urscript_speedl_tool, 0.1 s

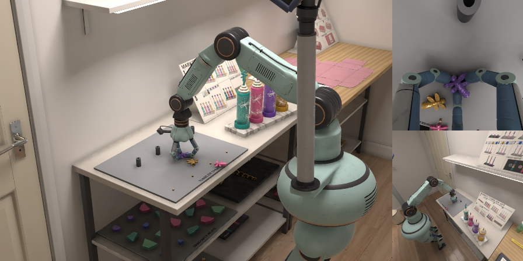R -63 1049 1886, 0 100 0, 62 0 79, 31, tips 0 -23 132, 21 11 132, -20 11 132. Base. Camera 1057, 0 44 90, 100 0 0

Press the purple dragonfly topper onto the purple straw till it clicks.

speedl(in_tool([0.000, 0.000, 0.000, 0.00, 0.00, 0.00]), a=5)
rq_move(234)
set_thumb([0.000, 0.019, -0.009])
set_index([-0.019, -0.008, -0.013])
set_middle([0.022, -0.010, -0.013])
set_base([0.000, 0.000, 0.00])
